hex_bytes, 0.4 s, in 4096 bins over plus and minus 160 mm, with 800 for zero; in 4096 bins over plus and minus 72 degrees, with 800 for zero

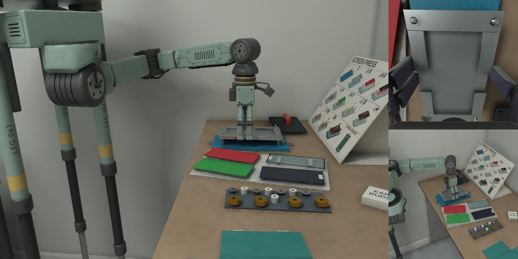R 145 297 934, 0 100 0, 13 0 99, 105. Base. Camera 339, -1 29 96, 100 4 0

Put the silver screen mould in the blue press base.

80080187A800800800335800800800
